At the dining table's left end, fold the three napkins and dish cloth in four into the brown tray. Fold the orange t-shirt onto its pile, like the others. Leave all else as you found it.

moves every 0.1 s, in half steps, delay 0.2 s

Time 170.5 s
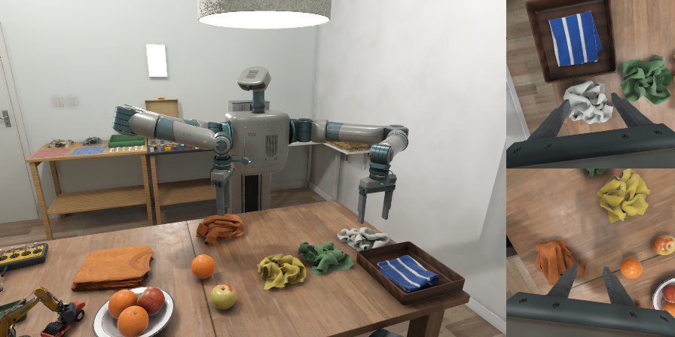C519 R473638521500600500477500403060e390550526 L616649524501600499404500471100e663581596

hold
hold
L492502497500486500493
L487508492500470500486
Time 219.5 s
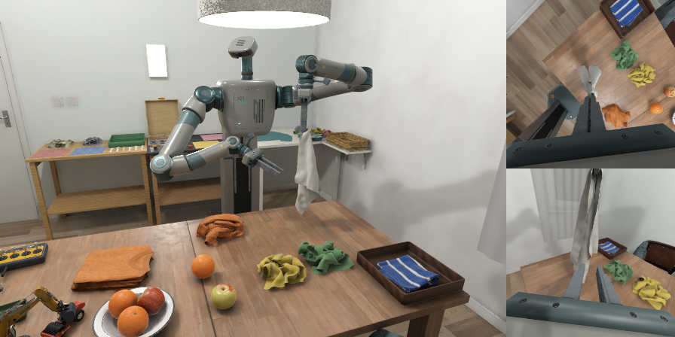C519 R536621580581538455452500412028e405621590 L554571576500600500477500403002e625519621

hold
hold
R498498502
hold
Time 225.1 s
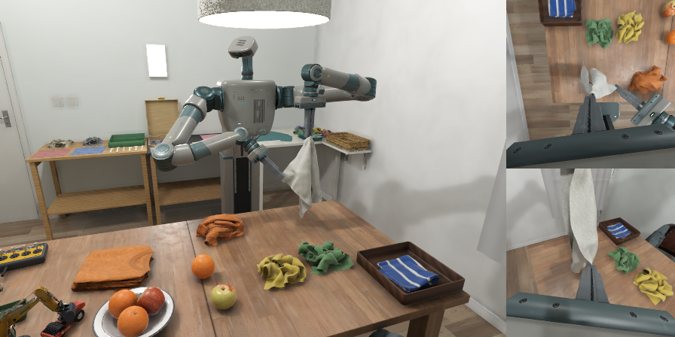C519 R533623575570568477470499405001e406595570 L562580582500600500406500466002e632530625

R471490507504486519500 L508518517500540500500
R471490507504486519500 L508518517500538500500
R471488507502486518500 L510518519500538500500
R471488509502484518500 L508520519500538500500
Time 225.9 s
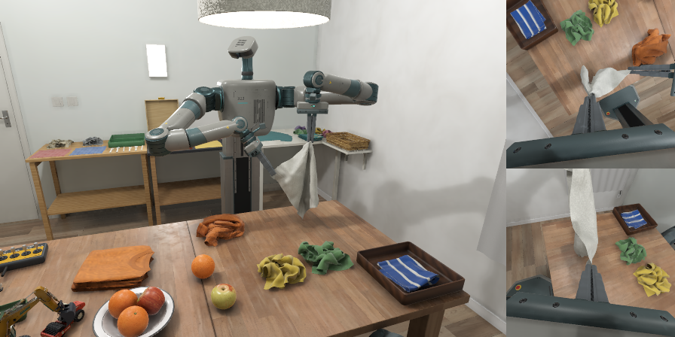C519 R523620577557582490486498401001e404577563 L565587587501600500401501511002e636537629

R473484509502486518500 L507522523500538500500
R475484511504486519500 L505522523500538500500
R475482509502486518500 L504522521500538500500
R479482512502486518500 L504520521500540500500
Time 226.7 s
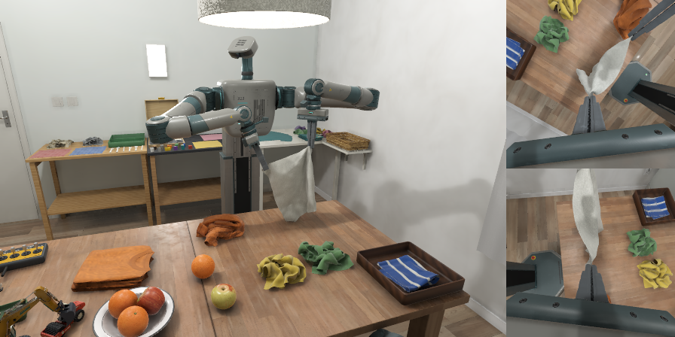C519 R515614580536593501504500400001e409564558 L567595594500600500418500558002e640543634

R480478514496484522500 L500518520500538500500
R480478514496484522500 L500518522500538500500e507510509
R483478512496486522500 L500518522500538500500
R483476512496486520500 L498518522500538500500
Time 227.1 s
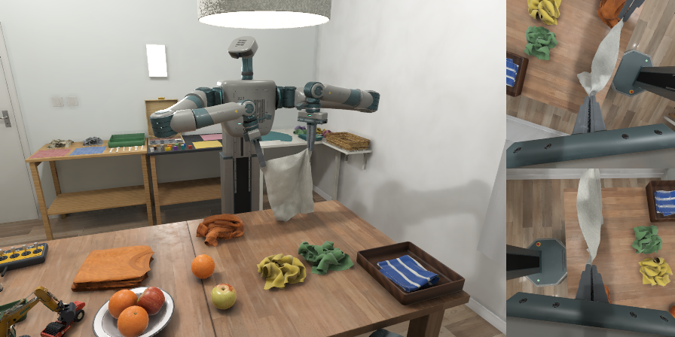C519 R511611582524597502513499401001e415557555 L567599598500600500434500575002e641546636

R482476514496486520500 L498518522500536500500
R482474516496486522500 L498518522500536500500
R484474516498486522500 L496518522500538500500
R486472517498486522500 L496518522500538500500
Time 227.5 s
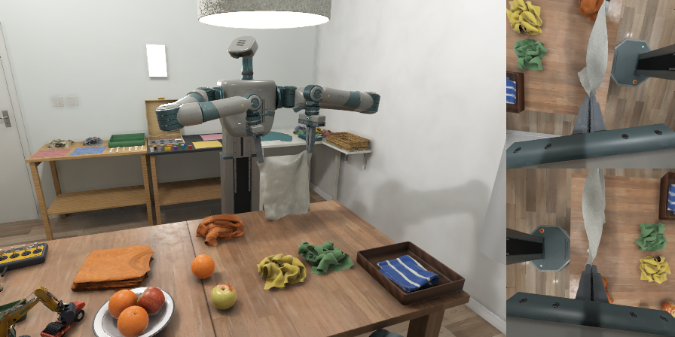C519 R509607584513599501520499402001e422551554 L567602601500600500450500587002e642548637

R486474515498486520500 L496516522500536500500
R489480511496490514500 L496510516500524500500
hold
hold
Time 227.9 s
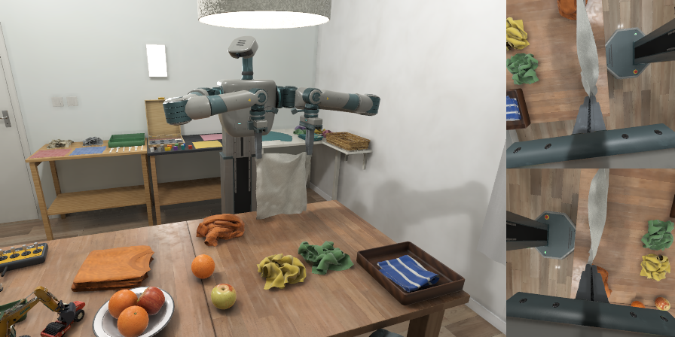C519 R507603586501600500528500404001e429545553 L567605604500600500469500595002e643550639

hold
hold
hold
L498498502500502500500
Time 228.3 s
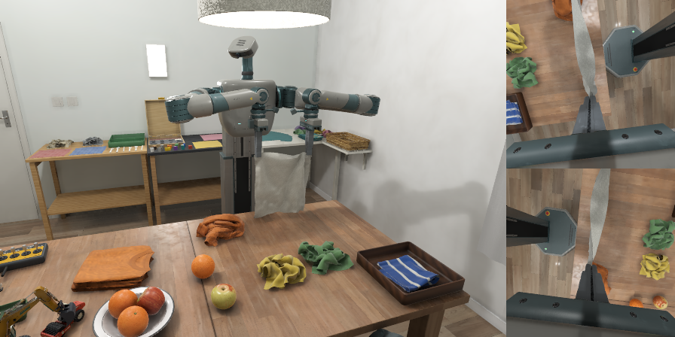C519 R507603586500600500529500404001e430544553 L567605604500600500471500596002e643550639

hold
hold
hold
hold
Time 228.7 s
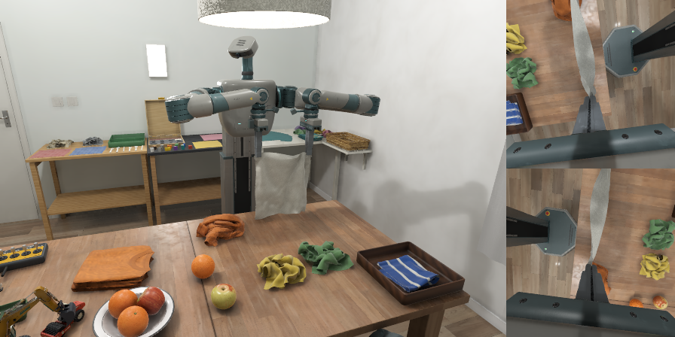C519 R507603586500600500529500404001e430544553 L567605604500600500471500596002e643550639

hold
hold
hold
hold
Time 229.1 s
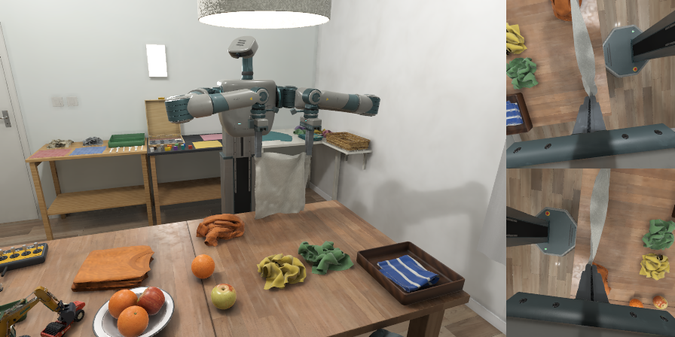C519 R507603586500600500529500404001e429544553 L567605604500600500471500596002e643550639

hold
hold
hold
hold
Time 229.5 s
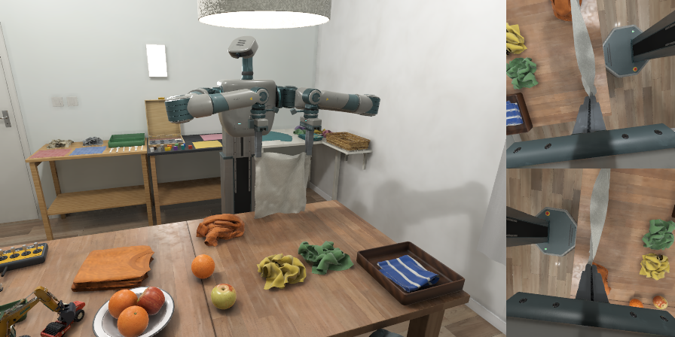C519 R507603586500600500529500404001e429544553 L567605604500600500471500596002e643550639

hold
hold
hold
hold
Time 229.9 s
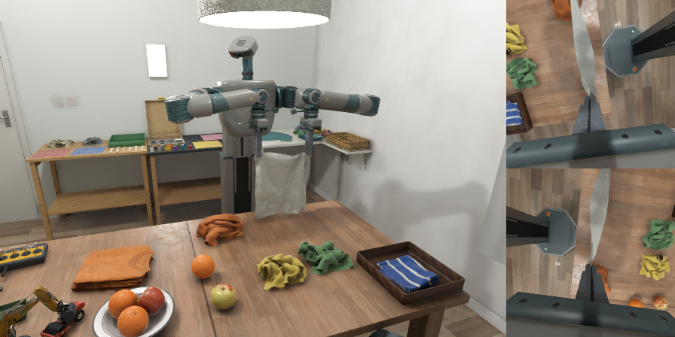C519 R507603586500600500529500404001e429544553 L567605604500600500471500596002e643550639

hold
hold
hold
hold
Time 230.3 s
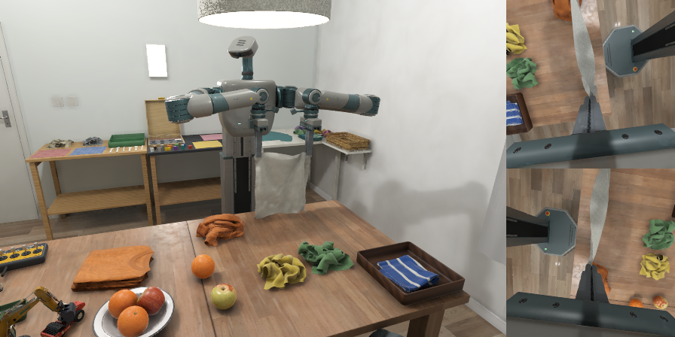C519 R507603586500600500529500404001e429544553 L567605604500600500471500596002e643550639

hold
hold
hold
hold
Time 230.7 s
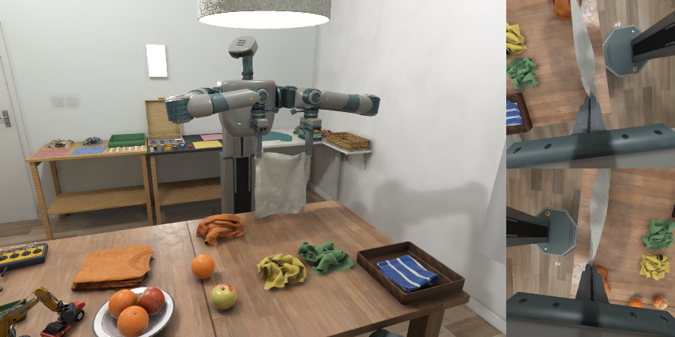C519 R507603586500600500529500404001e429544553 L567605604500600500471500596002e643550639

R490492519504500500500 L496498522504500500500
R480488536508500503500 L495498542508500501500
R474484549510500503500 L494496556510500501500
R472486551512500503500 L493496560512500503500
R474490551512500503500 L492496555512500503500
R474494549512500503500 L490498555512500503500
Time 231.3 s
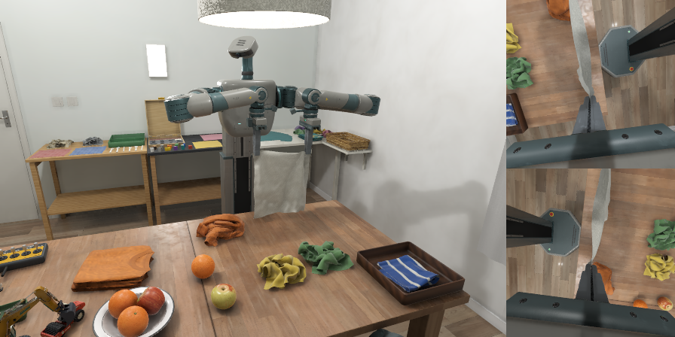C519 R504601592499600504529504404001e429543553 L566605611499600504471496596002e644550640

R476496548511500505500 L490498553512500503500
R476496548511500505500 L488500553514500502500
R478500552515500506500 L488502553516500502500
R478504554517500506500 L486506557518502502500
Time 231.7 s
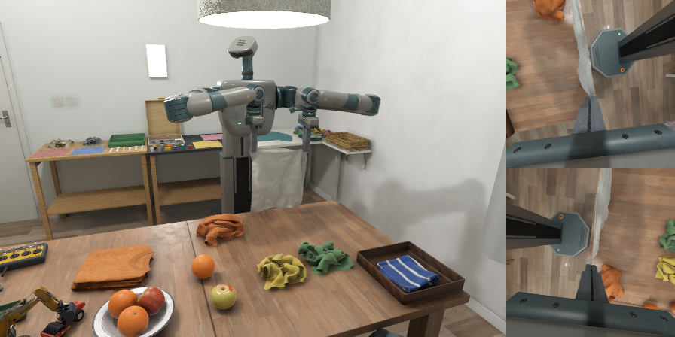C519 R500600601497599511529511405001e429544553 L564605620496599510472489595002e645551642

R478510556519500508500 L486510557518502504500
R478516554517498508500 L486516557520500504500
R481520546517498508500 L489522547520500504500
R484524536517500506500 L492526539520500504500
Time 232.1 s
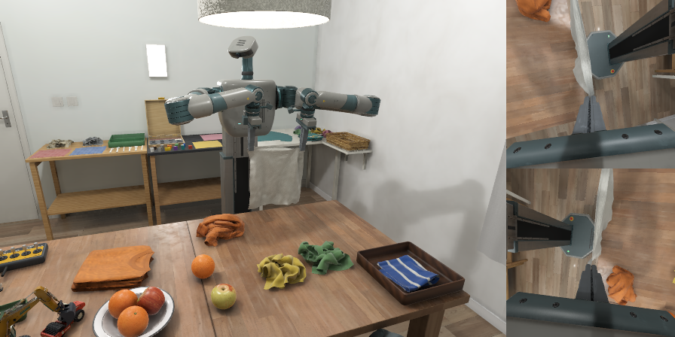C519 R498601610495598521528522406001e430547553 L562606629494598520472479594002e645553643

R488532521513500506500 L497534524514500502500
R491542509510500503500 L498542514510500501500
R494552503 L501552506e499532508
R494558501504500502500 L502558502504502498500
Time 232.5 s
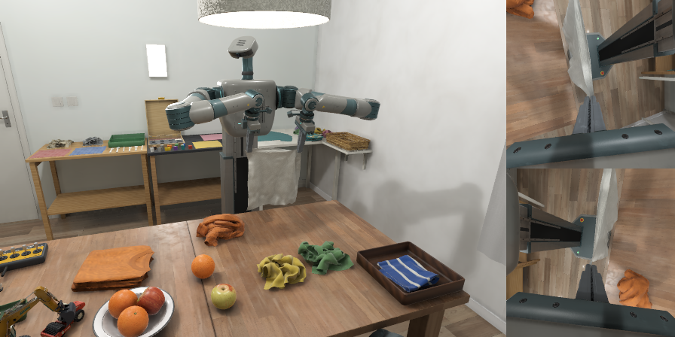C519 R496606616492595530527531409001e429554553 L560611635490595530473469591002e645558644

R494556499 L504556502504502498500
R494548497502500502500 L504548500
R498534486498500502500 L507536491496500498500
R503524472492500499500 L511524477491500495500
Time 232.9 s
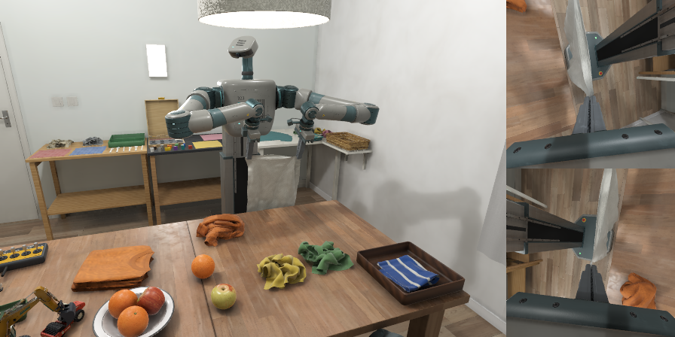C519 R496616616491594533527534410001e428562554 L560621635490594533473466590002e645564645

R509516453486498496500 L517516458487500492500
R513512437484498496500 L520512444487500492500
R516510427484500496500e492482499 L524510434487500492500
R516512425484500498500 L526512430485502492500
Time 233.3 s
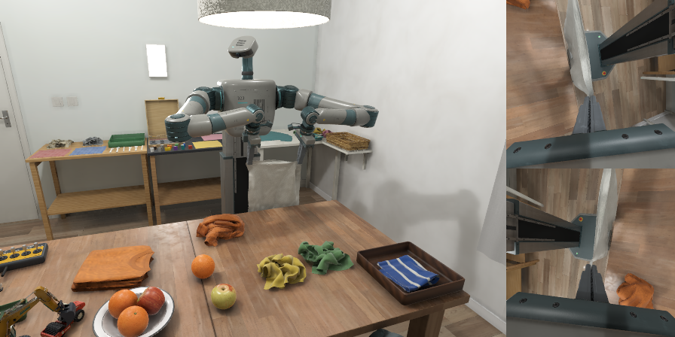C519 R497620610493596528528529409001e427563554 L562625630491596527472471592002e645565645

R516514427484500496500 L525514436485502492500
R516516433484500496500 L523516440485500492500
R513520437484500496500 L520520446485500494500
R513522439484500498500 L520522446487500494500
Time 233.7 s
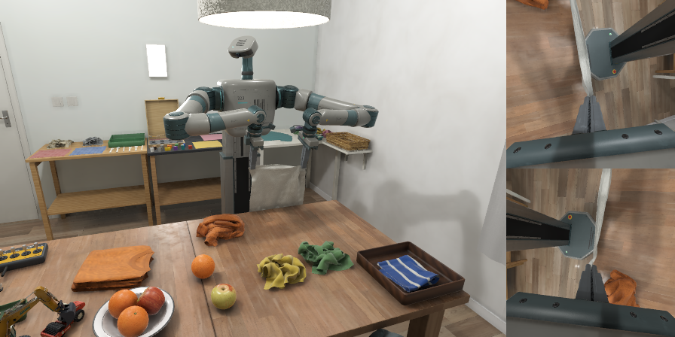C519 R501622598495598520528521406001e425561554 L565627618494598519472480594002e644565644

R513526439484500498500 L520524448487500492500
R513528439484500496500 L520526446487500492500
R513530439484500496500 L520528448487502492500
R513532439484500496500 L520530448487500494500
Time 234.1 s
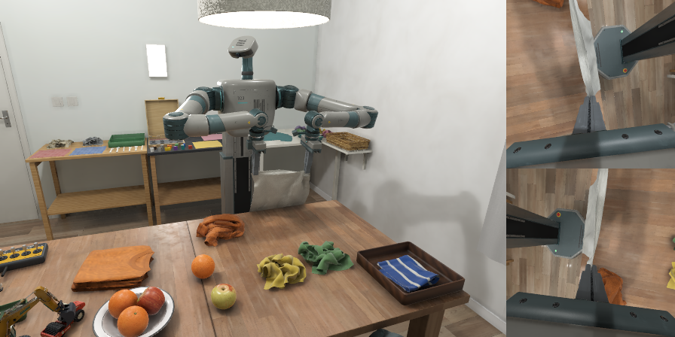C519 R504626588497599512529513405001e425562554 L568631609496599512471488595002e643567644

R513532439484500496500 L520530448485500494500
R513534441486500498500 L520532446487500494500
R513534441490500499500 L520534448491500495500e491508489
R513538441 L520536448494500495500
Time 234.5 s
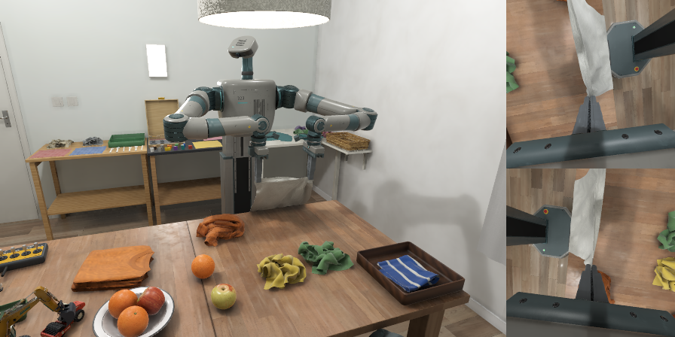C519 R507632577500600504529504404001e425564555 L571636599498600503471496596002e643569643

R513540441 L520538446
R513544441 L520542446
R513544441 L520544446
R513546441 L522544448
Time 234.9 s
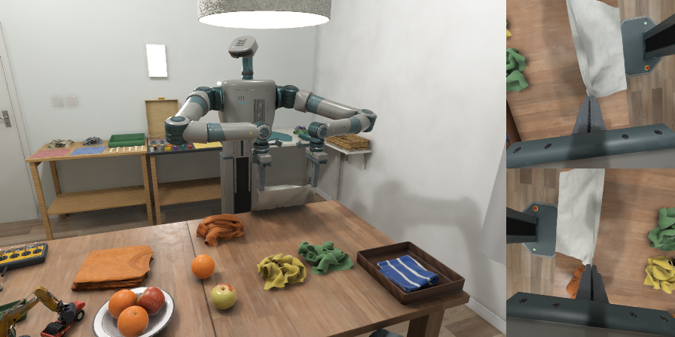C519 R510639567500600502529502404001e426567555 L574643590499600501471499596002e641571641

R512548443 L520544450
R512548445 L520546450
R510546447 L520544452
R510546449 L519542454
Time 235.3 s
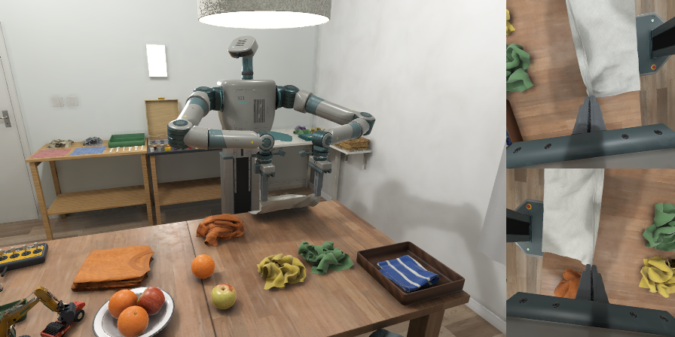C519 R514647558500600502529502404001e429571556 L576650580499600501471499596002e638575638

R510544451 L517540458
R507544453e522514502 L517540460
R507542455 L516538462
R507542455 L516538462
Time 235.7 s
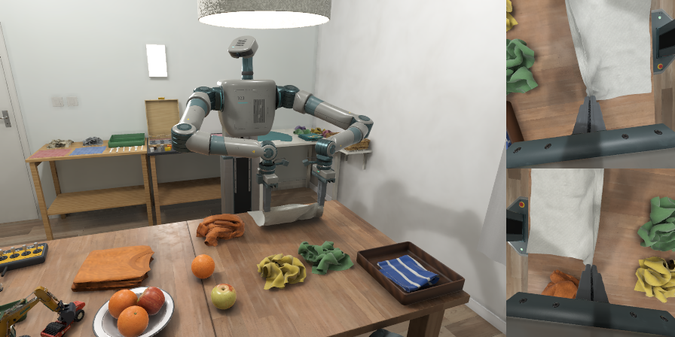C519 R516655549500600502529502404001e433574556 L579658572499600500471499596002e634578635

R507542457 L516536464
R507542458 L514536463
R506540460 L514534465
R506538460 L514532467
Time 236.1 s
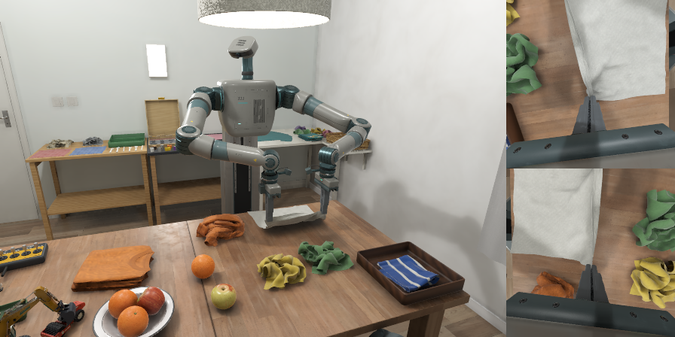C519 R518662542500600502529502404001e437577557 L581665565499600500472499596002e631581632

R504536464 L513530471
R504532466 L513528473
R503530470 L513524475
R501528472 L511522477
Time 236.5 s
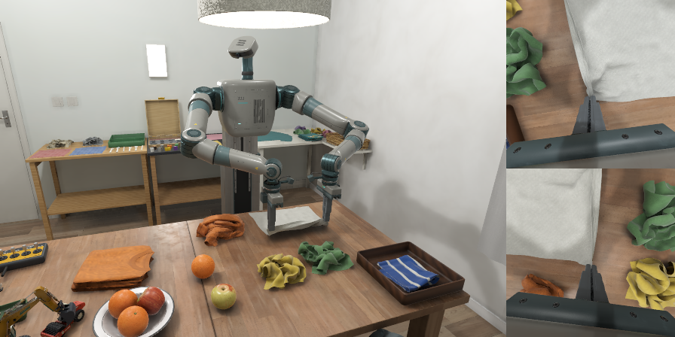C519 R521670535500600502529501404001e441580558 L583671559499600500471500596002e627583629

R501526474 L510520479
R501524476 L510520481
R500522478 L510518483
R500520480 L510514485
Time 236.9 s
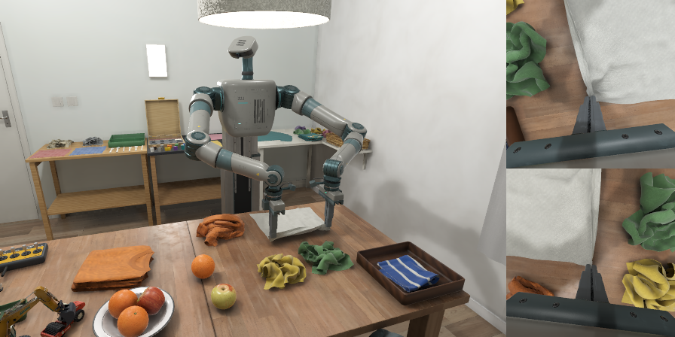C519 R522675530500600501529501404001e445583559 L584675554499600500472500596002e624585627

L507508491e487500487
L504504496
hold
hold
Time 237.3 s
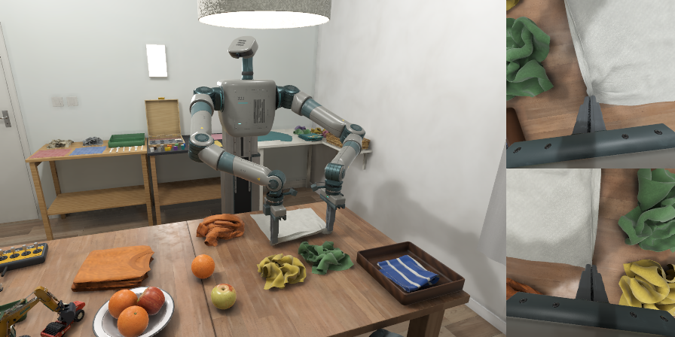C519 R523677528500600501529501404001e447584560 L585677552500600500471500596002e623585625

hold
R491494505 L501494508
R490488513498500502500 L498488514
R490480521 L496482518
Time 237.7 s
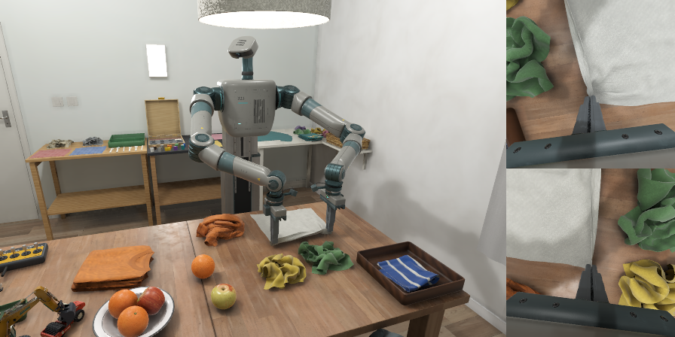C519 R523677528501600501529501404001e447584560 L585677552500600500471500596002e623585625

R489476525498500502500 L494480519
R489474527498500502500 L496478522
R491472529e487486494 L495476524
R490470531496500500500e483480492 L493474525498500498500
